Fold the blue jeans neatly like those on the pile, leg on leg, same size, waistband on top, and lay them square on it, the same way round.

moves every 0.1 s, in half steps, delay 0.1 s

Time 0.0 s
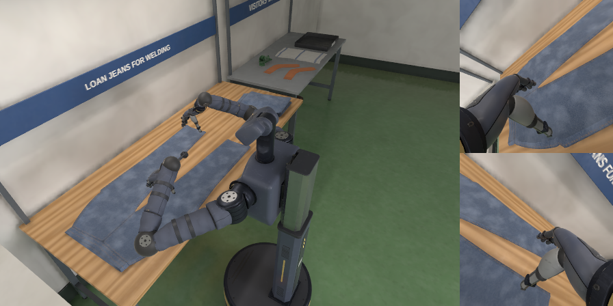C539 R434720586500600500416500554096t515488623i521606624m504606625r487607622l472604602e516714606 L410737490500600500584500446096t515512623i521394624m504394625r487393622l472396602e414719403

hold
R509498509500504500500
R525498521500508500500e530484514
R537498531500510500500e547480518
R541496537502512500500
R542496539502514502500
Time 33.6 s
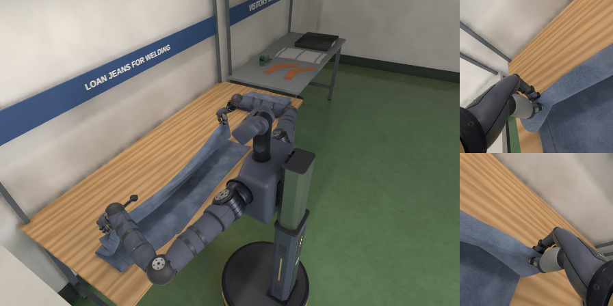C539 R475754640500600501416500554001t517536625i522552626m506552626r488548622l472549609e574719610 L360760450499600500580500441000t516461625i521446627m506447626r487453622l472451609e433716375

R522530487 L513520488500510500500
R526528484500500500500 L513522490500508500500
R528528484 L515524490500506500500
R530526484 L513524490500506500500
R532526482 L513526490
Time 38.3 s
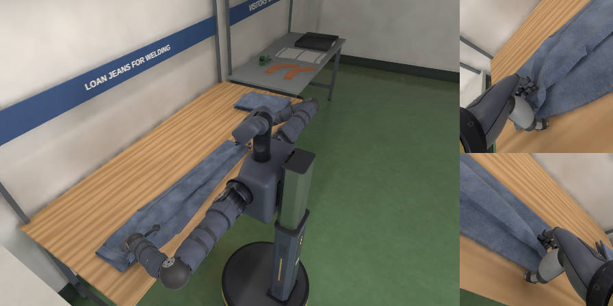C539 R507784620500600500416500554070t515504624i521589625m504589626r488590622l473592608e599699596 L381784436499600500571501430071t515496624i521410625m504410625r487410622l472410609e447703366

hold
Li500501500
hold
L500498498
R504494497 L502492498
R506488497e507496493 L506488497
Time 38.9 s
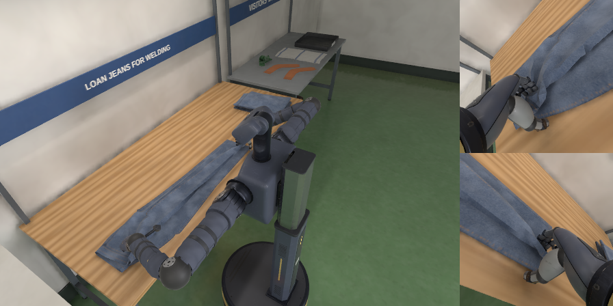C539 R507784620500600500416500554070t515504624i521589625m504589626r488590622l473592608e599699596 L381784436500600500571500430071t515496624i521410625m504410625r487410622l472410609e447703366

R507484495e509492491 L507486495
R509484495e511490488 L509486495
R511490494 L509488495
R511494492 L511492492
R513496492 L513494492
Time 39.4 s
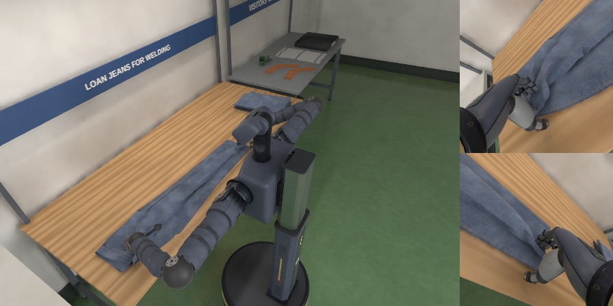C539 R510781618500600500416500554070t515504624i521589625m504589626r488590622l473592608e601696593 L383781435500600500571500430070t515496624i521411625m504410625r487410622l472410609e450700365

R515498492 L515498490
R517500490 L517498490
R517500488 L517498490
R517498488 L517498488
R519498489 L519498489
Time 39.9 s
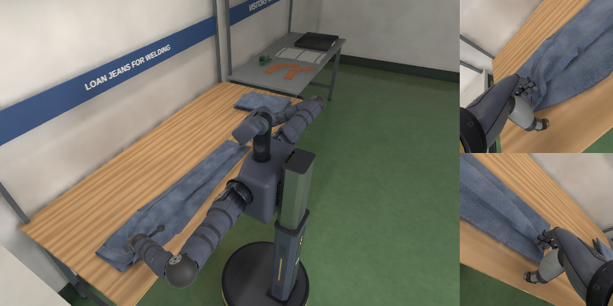C539 R514781615500600500416500554070t515504624i521589625m504589626r488590622l473592608e604693590 L387780432500600500571500430070t515496624i521411625m504410625r487410622l472410609e454696364

R518500487 L519498489e516492496
R518500487 L519500489
R517500490 L517500490
R515500490 L515500490
R509500495 L509500495
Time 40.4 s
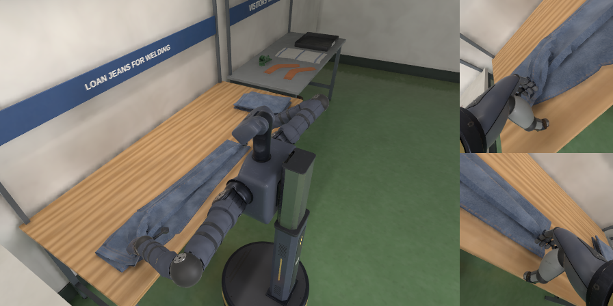C539 R519781612500600500416500554070t515504624i521589625m504589626r488590622l473592608e606689586 L392780429500600500571500430070t515496624i521411625m504410625r487410622l472410609e458693363

L504500497
hold
hold
hold
R492484499 L511484492
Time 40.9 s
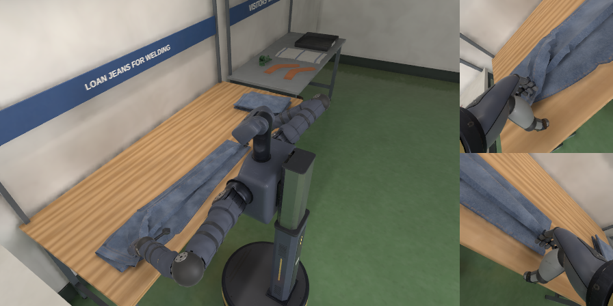C539 R519781612500600500416500554070t515504624i521589625m504589626r488590622l473592608e606689586 L393780429500600500571500430070t515496624i521411625m504410625r487410622l472410609e458692363

R480466499 L520468487
R473456498 L519458489500498500500
R471458496 L510458499
R467466496 L500456514500496500500
R463474495 L496452529500494500500
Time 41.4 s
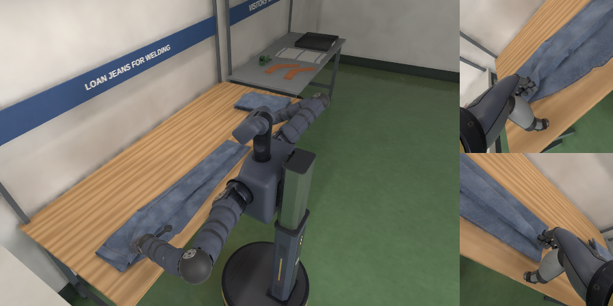C539 R513771611500600500416500554070t515504624i521589625m504589626r488590622l473592608e605688587 L396771427499600500572500431070t515496624i521411625m504410625r487410622l472410609e465687362

R459486493 L492450545500492500500
R458496491 L490452558500492500500
R454500490 L489462566500492498500
R450500487 L487472568500492500500
R447500483 L487484566500492500500
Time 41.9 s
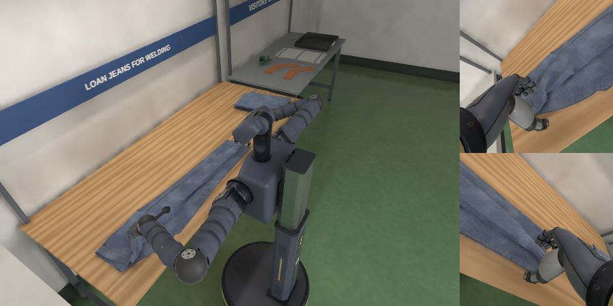C539 R502769609500600500416500554070t515504624i521589625m504589626r488590622l473592608e599698595 L394759441500600500577500436070t515496624i521411625m504410625r487410622l472410609e456692363

R447500481 L486494564502494500500
R445500481 L486500564502496500500
R443500479 L486502564500496500500
R440500476 L485504567
R438500474 L483504567500496502500
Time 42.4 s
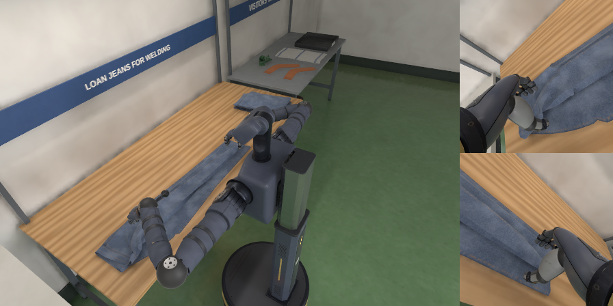C539 R487769604500600500416500554070t515504624i521589625m504589626r488590622l473592608e586714606 L390758459500600500580500440070t515496624i521411625m504410625r487410622l472410609e438711371

R438500474 L483506567500496502500
R440500472 L485508569500496500500
R442500472 L485510567500496500500e447560568
R442500472e423544512 L484512565e453546569
R441500470 L484514563500498500500
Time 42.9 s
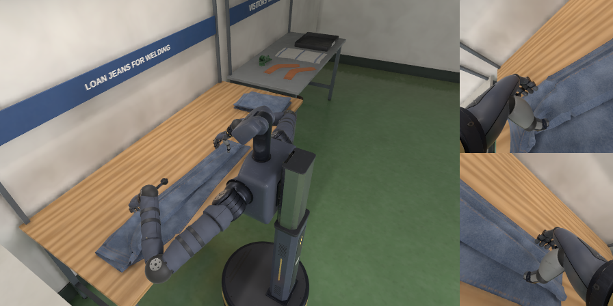C539 R471769597500600500416500554070t515504624i521589625m504589626r488590622l473592608e566730611 L386760477500600500582500443070t515496624i521411625m504410625r487410622l472410609e423729387

R441500470 L486516560500496500500
R446500471 L486518558
R448500473 L485518556500498502500
R452498472 L487518552500498502500
R458500473 L490518546500498500500
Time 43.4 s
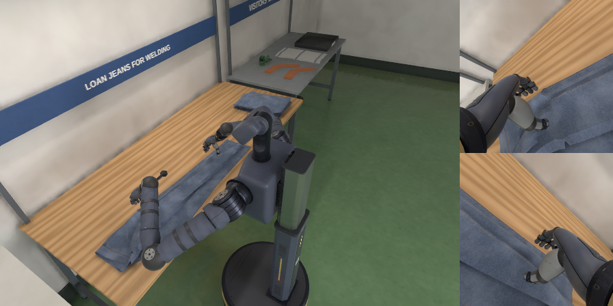C539 R456769589500600500416500554070t515504624i521589625m504589626r488590622l473592608e546738611 L381765493500600500584500445070t515496624i521411625m504410625r487410622l472410609e416738404

R474500483 L494510527500498500500
hold
hold
L502500500
hold
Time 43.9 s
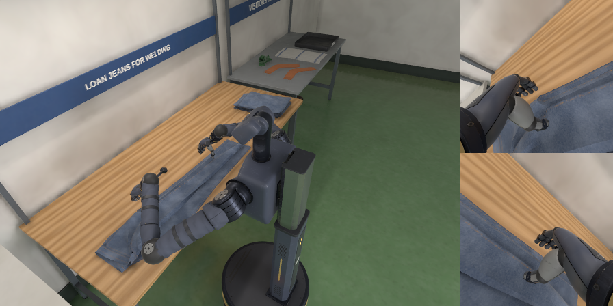C539 R451769586500600500416500554070t515504624i521589625m504589626r488590622l473592608e542740610 L380766498500600500584500446070t515496624i521411625m504410625r487410622l472410609e415740408

hold
hold
L500500500
hold
hold
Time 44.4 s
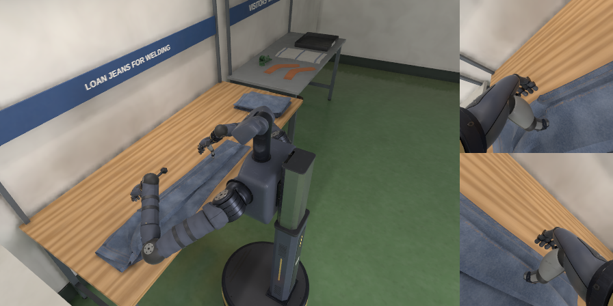C539 R451769586500600500416500554070t515504624i521589625m504589626r488590622l473592608e542740610 L380767498500600500584500446070t515496624i521411625m504410625r487410622l472410609e415740408

Li500499500
Lt516492502i501490499m500497500
Lt544467495i502475493m500485500r500490499l499496499
Lt555442478i504463485m500460494r498475496l495488495
Lt536426460i504464480m500451485r496455483l491478487
Lt498431456i503472479m501462482r496462482l490475481
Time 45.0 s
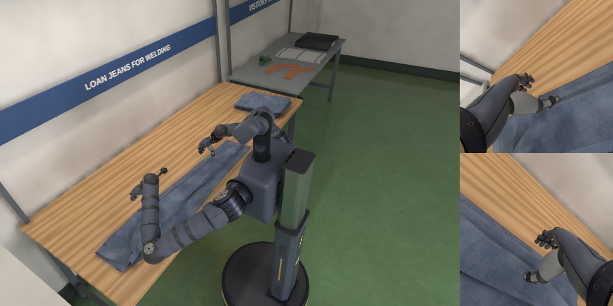C539 R451769586500600500416500554070t515504624i521589625m504589626r488590622l473592608e542740610 L380767498500600500584500446054t575441604i525373611m504371620r485382617l468397603e415740408

Lt484457471i502486487m501481487r498479487l493482484
Lt486482488i501495495m500491492r499491491l496488488
Lt493495497i500508506m500499499r500496496
Lt499501502i498529514m500518510r500507504l499500499
Lt503503502i497548509m500544513r502532514l502516510
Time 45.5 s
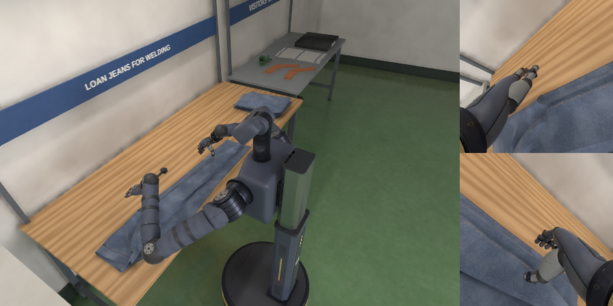C539 R451769586500600500416500554070t515504624i521589625m504589626r488590622l473592608e542740610 L380767498500600500584500446020t558399577i526371608m504357610r483360602l461379588e415740408

Lt505505503i498543499m500555503r503552508l506537511
Lt505504502i499529492m500541494r503548497l507545500
Lt503502500m500520493r502528493l504533492
Lt502501501m500507497
Lr500504498
